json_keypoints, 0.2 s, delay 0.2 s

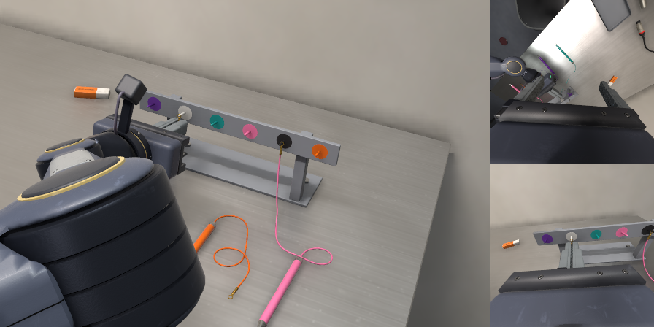R 561 285 89, 69 69 -21, 71 -71 -1, 2. L 380 336 294, 0 0 -100, 0 100 0, 110. Camera 355 -389 501, 36 76 -55, 92 -37 8
{"right": {"points": [478.0, 202.5, 113.6, 553.5, 293.1, 88.8, 568.8, 277.7, 88.6]}, "left": {"points": [380.3, 336.6, 413.8, 380.0, 401.4, 293.7, 380.1, 271.4, 293.9]}}

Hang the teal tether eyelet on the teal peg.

{"right": {"points": [490.6, 172.0, 116.6, 566.5, 262.1, 91.7, 580.6, 247.9, 91.6]}, "left": {"points": [380.2, 336.5, 413.8, 380.0, 401.4, 293.8, 380.1, 271.4, 293.8]}}
